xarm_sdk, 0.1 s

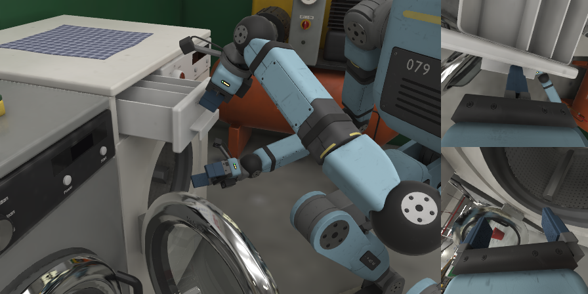R 443 -440 492, 100 6 7, 10 -70 -71, 94. L 522 -251 805, 30 -43 -85, -63 -76 16, 0. Camera 872 441 1112, -43 -77 -47, -88 46 4
right.set_servo_cartesian([442.6, -439.8, 492.5, -84.1, -44.6, -90.6])
right.set_gripper_position(848)
left.set_servo_cartesian([521.5, -251.3, 804.7, 169.1, -29.7, -34.3])
left.set_gripper_position(0)

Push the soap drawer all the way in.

right.set_servo_cartesian([440.9, -438.3, 492.4, -83.9, -44.6, -90.6])
left.set_servo_cartesian([547.7, -275.4, 804.5, 168.5, -31.2, -34.5])
